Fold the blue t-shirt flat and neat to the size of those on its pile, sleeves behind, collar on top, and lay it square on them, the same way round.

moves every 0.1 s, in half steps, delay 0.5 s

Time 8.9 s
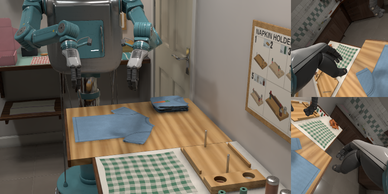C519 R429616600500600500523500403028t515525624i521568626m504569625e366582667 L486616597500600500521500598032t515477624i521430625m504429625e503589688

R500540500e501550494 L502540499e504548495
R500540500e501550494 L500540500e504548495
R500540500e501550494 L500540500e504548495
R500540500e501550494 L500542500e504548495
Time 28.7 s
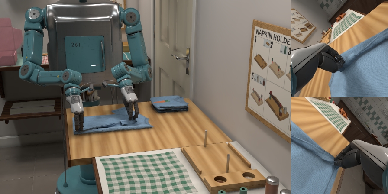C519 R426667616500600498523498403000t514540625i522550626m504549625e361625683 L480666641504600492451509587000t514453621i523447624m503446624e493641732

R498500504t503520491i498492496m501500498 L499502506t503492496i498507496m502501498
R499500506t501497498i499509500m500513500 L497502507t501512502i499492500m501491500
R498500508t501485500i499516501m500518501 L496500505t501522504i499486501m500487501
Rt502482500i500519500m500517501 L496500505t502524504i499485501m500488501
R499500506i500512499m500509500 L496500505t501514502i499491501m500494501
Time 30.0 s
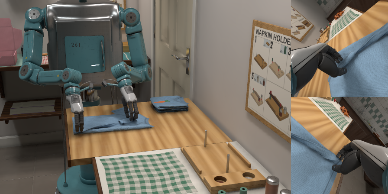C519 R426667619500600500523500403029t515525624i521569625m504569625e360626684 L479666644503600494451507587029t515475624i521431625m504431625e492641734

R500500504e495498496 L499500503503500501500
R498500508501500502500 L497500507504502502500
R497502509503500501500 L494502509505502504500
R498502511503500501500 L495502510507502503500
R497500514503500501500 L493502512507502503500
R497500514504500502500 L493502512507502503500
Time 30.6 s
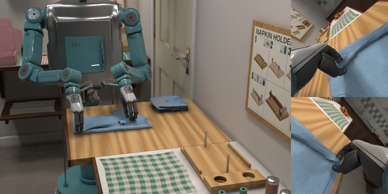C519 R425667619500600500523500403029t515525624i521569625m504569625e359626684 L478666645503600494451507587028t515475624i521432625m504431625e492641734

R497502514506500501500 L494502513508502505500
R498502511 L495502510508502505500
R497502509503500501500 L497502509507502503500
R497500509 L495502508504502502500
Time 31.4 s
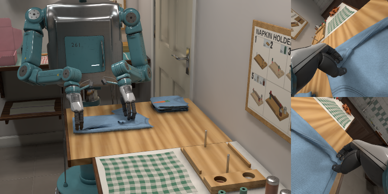C519 R424668624499600504523504403029t515525624i521569625m504569625e358627685 L476667650498600503454496589028t515475624i521432625m504431625e492642734

R503500493 L497500507
R502500489 L495500508
R501500487 L494502509
R503500486 L494502509
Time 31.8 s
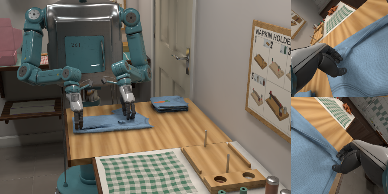C519 R424668625499600505523505403029t515525624i521569625m504569625e357627686 L475667650498600504454495589028t515475624i521432625m504431625e492642734

R504500488 L495500510
R504500488 L493500512
R503500486 L492500510
R503500486 L494500509
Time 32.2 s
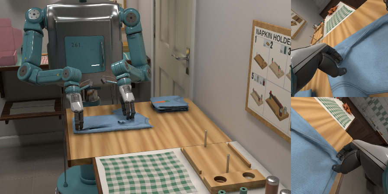C519 R424668623499600505523505403029t515525624i521569625m504568625e358627685 L474667652498600504454495589028t515475624i521432625m504431625e491642736

R504500488 L495502508
R502500489 L495502508
R502500492 L495500508
hold
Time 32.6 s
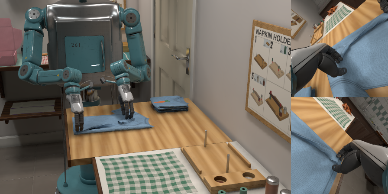C519 R425668620499600505523505403029t515525624i521569625m504568625e360626683 L473667654498600504454495589028t515475624i521432625m504431625e491642737

hold
R499500498
hold
hold
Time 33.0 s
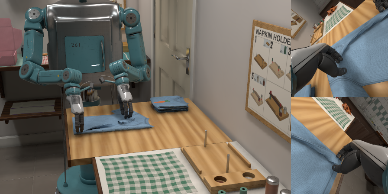C519 R426668618499600505523505403029t515525624i521569625m504568625e361625682 L472668656498600504454495589028t515475624i521432625m504431625e490642739

hold
R500494500t500496500i500504500m500504500 L500494500t500504500i500496500m500496500
R500488500t500491500i500509500m500510500 L500486500t500510500i500490500m500490500
R500484500t500486500i500514500m500514500 L500480500t500515501i500485500m500486500
R500484500t500488500i500511500m500511500 L500480500m500489500
R500482500 L500482500t500507500
R501482502502498499500 L501484497503498501500e505498485
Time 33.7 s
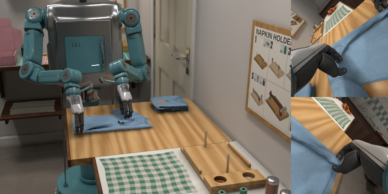C519 R426667618499600505523505403030t515524624i521570625m504569625e361624682 L472667656498600504454495589030t515476624i521431625m504431625e490642739

R503484505503490501500i500501500m500501500 L505490490507496503500m500499500e507494474
R507486507504480502500 L508494478508494505500e509492463
R510486512507476503500 L512494464509494506500e512488449
R514486517507476503500 L516494454510492505500e510486441
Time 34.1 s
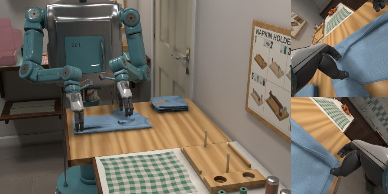C519 R426664618499600505523505403058t515510624i521583625m504583625e361624681 L472663656498600504454495589058t515490625i521417625m504417625e490642737

R517488520507476503500 L518496450510492505500e512482440
R520492520507474503500 L516498454509494506500e515480445
R521494518507474503500 L513498465508494505500e512482459
R520496513507474503500 L508498478507494503500
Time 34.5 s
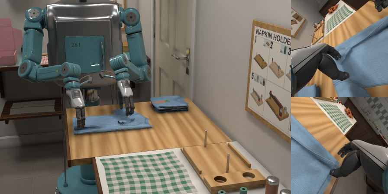C519 R427660620497600507534508406060t515509624i521584625m504584625e360622680 L473661652494599509451489587060t515491624i521416625m504416625e492641729

R520498509505474504500 L503504491504496502500
R519500507505474504500 L501512497
R519502504505476504500 L501518502
R518502503505478504500 L499520503
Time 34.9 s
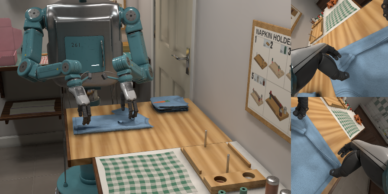C519 R431658624493599511551513415060t515509624i521584625m504584625e361620678 L477661643490598516448481583060t515491624i521416625m504416625e494637718

R514502500504480502500 L499520503
R513504499504484502500 L498518501
R509502499 L498510501
R503500501500498500500 L498504501
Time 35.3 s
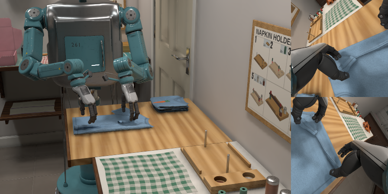C519 R435658625488598513565518426060t515509624i521584625m504584625e364617676 L477663642489598518446479582060t515491624i521416625m504416625e494636717

hold
hold
hold
R495506496500502500500 L499500503
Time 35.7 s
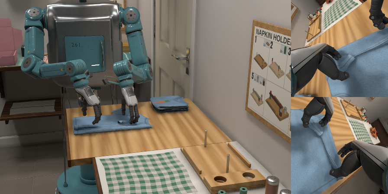C519 R437659625484598514573521434060t515509624i521584625m504584625e368615674 L477666642489598517446479582060t515491624i521416625m504416625e493637719

R487510491500504500500 L496500505
R482514490500506500500 L495500508
R482514490500508500500 L495500510
R481516493500510500500 L493500512
R481516496500510500500 L493500512
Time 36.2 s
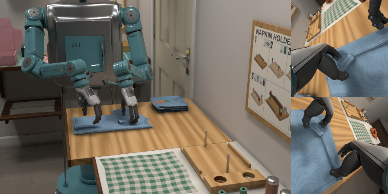C519 R437659625485598513573520434060t515509624i521584625m504584625e367615674 L476666642489598517446479582060t515491624i521416625m504416625e493637719

R482514497500510500500 L491500513
R480512499500510500500 L491500513
R481510500500512500500 L491500513
R481510503500514500500 L491500513
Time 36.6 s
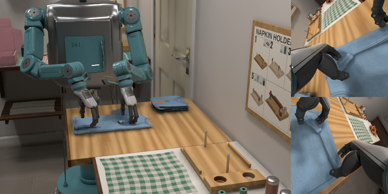C519 R434662623485598514569521431060t515509624i521584625m504584625e365616675 L476666644489598517446479582060t515491624i521416625m504416625e493638720

R483508511500520500500 L491500515
R485506517500526500500 L491500515
R487504520500524500500 L491500515
R488500522500518500500e483512511 L491500515
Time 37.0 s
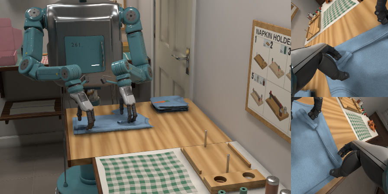C519 R429665623486598515564521426060t515509624i521584625m504584625e362619676 L474666646489598517446480582060t515491624i521416625m504416625e493638722

R489500524500510500500 L491500513
R490502521 L491500513
R491502520 L493500514
R490500518 L493500514
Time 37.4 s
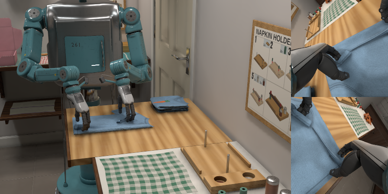C519 R426666626489598517551520417060t515509624i521584625m504584625e359622680 L472666650489598517446479582060t515491624i521416625m504416625e492639725

R491500515 L491500513
R493500514 L490500511
R493500514 L492500510
R494500513 L495500510
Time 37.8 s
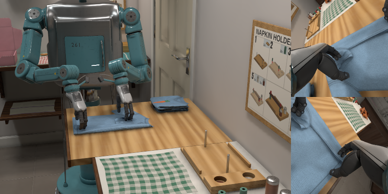C519 R424667630490598518546520414060t515509624i521584625m504584625e356624682 L470666652489598517446480582060t515491624i521416625m504416625e491640727

R495500510 L497500509
R495500508 L495500508
hold
L498500501
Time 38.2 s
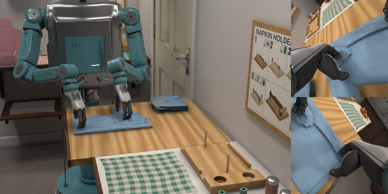C519 R422666634490598518546520414060t515509624i521584625m504584625e353625683 L468666655489598517446479582060t515491624i521416625m504416625e491641728

hold
hold
R500496500t500506500i500495500m500495500 L500494500t500497500i500502500m500501500
R500492500 L502488499t500492500i500505500m500503500
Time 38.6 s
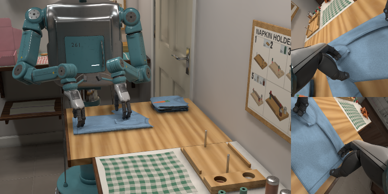C519 R421666636490598518546520414060t515509624i521584625m504584625e352626684 L467666657489598517446479582060t515491624i521416625m504416625e491641729

R500490500t500505500i500495500m500495500 L503484498t500497500i500502500m500501500
R500488500t500504500i500495500m500495500 L505484497t500501500m500501500
R501488497t500499500i500499500m500499500 L507488496498504501500i500498500
R501490497t500508499i500495499m500497499 L508490495497512499500i500499500
R503490498496506498500t500501500i500498500m500498500 L513492494493522497500
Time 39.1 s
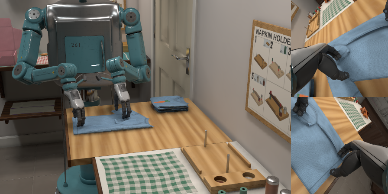C519 R421666636490598518546520414052t515513624i521580625m504580625e352626684 L467665657489598517446479582055t515488624i521418625m504417625e491641729

R505490497491510497500t500505500i500497500 L518494491489530498500
R508494495488512496500t501513498i500491499m500495499 L523496488487534499500
R513496494488514496500t500499500i500501500m500501500 L528496484487536499500e557484515
R516496492488514496500m500501500 L535498480489536498500
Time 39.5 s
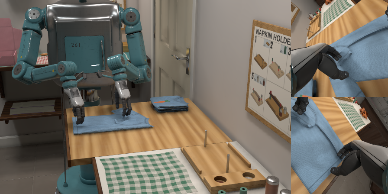C519 R421663635490598518546520414045t515517624i521576625m504577625e352625683 L469662656489598517450480584055t515488624i521418625m504418625e492640728

R520494490488514496500t499493501 L541498478489536498500
R523496488488514496500 L543498477489534498500
R526496488490512495500 L541498476487532499500
R523498488491510497500 L543498475489530498500
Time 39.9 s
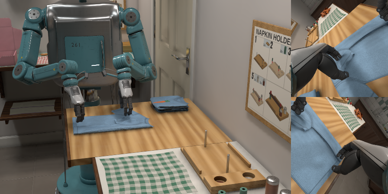C519 R423662634494599511539512409031t516525623i521570625m504573625e353626685 L474661653494599510471488595056t515488624i521418625m504418625e502638731

R524498489491510497500 L544500476490528499500
R521498489491510497500 L541500478492524498500
R518500491493508497500 L534500483493518500500
R510500494 L519498488496510500500
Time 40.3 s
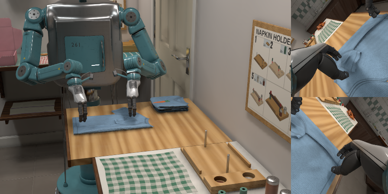C519 R428661631498600503530503405041t515519624i521575625m504575625e357627686 L482661648498600503496497600056t515488624i521418625m504418625e513634733

R503500498
L500500500
hold
hold
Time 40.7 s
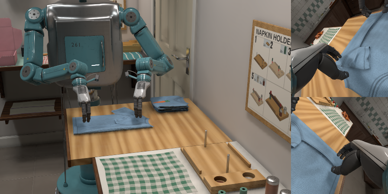C519 R432661629501600497523497403042t515519624i521575625m504575625e362628686 L491661643499600497513503599056t515488624i521418625m504418625e521629734

R500504500 L500504500
R500510500 L500510500
R500514500497500499500 L500514500
R500514500 L500514500
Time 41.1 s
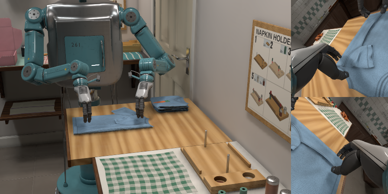C519 R433661629501600497523497403042t515519624i521575625m504575625e362628686 L492661643499600496515504599056t515488624i521418625m504418625e522628734

R500516500 L498516501499500498500
R500518500 L498518501
R500518500 L500520500498500501500
R500516500 L500518500
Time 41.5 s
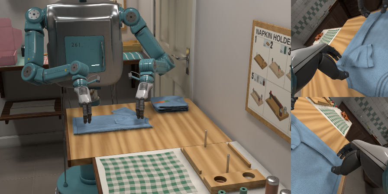C519 R433662629501600496523496403042t515519624i521575625m504575625e362628687 L492662643499600496515504599056t515488624i521418625m504418625e522628735

R500516500 L500516500
R500516500 L500516500
R500514500497500499500 L500514500
R501510502 L500510500
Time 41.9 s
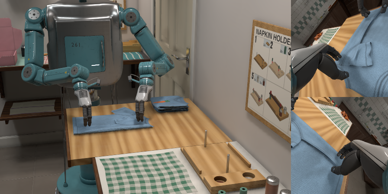C519 R433666629501600496523496403042t515519624i521575625m504575625e362629688 L491666643499600496515504599056t515488624i521418625m504418625e521629736

R500506500 L500506500
R500502500
hold
hold
